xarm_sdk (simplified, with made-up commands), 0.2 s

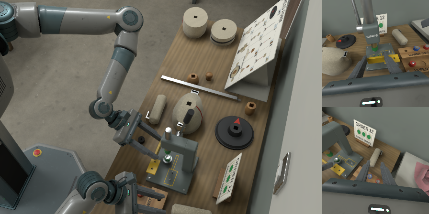R 716 -143 931, 67 23 -71, 31 -95 -1, 40. L 653 81 872, 81 -10 -58, -12 -99 0, 63. Camera 801 -493 1990, -13 56 -82, 97 24 0
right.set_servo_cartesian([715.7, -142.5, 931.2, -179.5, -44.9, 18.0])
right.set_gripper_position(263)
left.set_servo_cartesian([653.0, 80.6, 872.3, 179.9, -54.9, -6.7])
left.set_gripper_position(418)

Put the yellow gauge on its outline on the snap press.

right.set_servo_cartesian([715.9, -142.6, 931.1, -179.6, -44.9, 18.1])
left.set_servo_cartesian([668.3, 80.8, 869.3, 180.0, -54.9, -6.7])
left.set_gripper_position(352)
